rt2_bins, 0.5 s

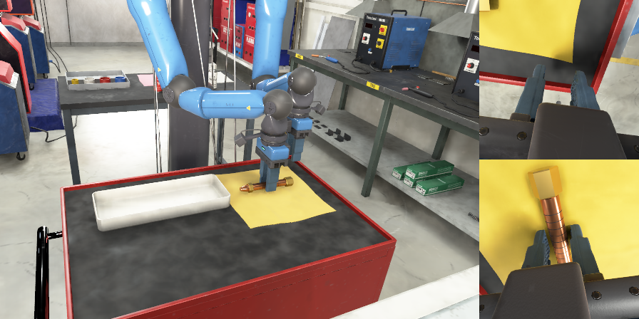R 483 39 977, 0 0 -100, 100 -2 0, 28. L 388 169 1003, 3 -1 -100, -100 3 -3, 33. Base. Camera 1248 -419 1485, -81 39 -45, 40 91 7

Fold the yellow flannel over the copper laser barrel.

0 128 128 127 128 128 128 163 128 128 128 128 128 128 164 128 128 128
